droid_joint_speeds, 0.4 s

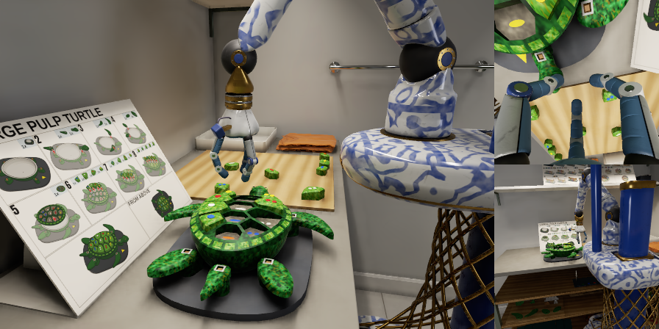R joints -31 34 -12 114 9 31 55, 461 139 907, 4 -3 -100, 74 -67 5, 42, tips 0 -29 147, 25 15 147, -25 15 147. Torso joints 591. Base. Camera 272 847 1149, 22 -93 -29, -97 -23 -1

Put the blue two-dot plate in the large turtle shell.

[0.70, 0.21, 0.35, -0.23, -0.42, -0.07, -1.41, 0.70, 0.000, 0.000, 0.000, 0.000, 0.000, 0.000, 0.000, 0.000, 0.000, 0.000, 0.000, 0.000, 0.000]
